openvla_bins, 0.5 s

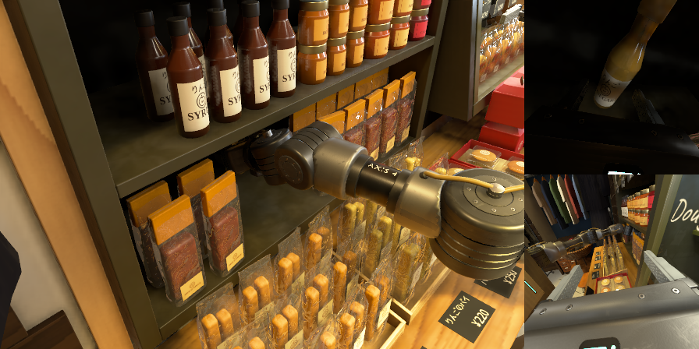R 578 -321 832, -75 45 -49, -66 -43 62, 110. L -51 -56 828, -37 -13 92, 87 -39 30, 79. Camera 476, -4 -83 -55

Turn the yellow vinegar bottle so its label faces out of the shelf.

128 128 128 128 128 128 255 119 117 144 123 125 154 184
